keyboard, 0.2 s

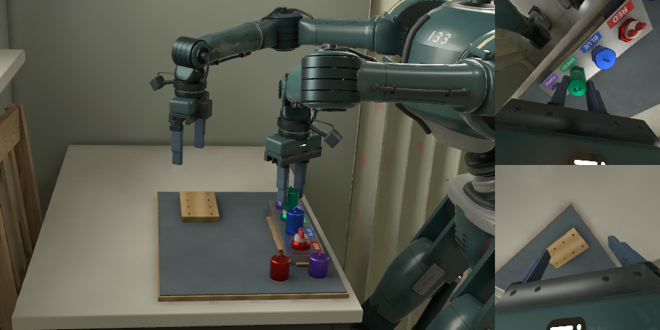R -100 504 1500, 0 100 0, 31 0 95, 110. L 111 536 1359, 0 100 0, -75 1 -66, 33. Base. Camera 622, 2 33 94, 100 -5 0

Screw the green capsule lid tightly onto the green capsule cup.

L> f5 x16
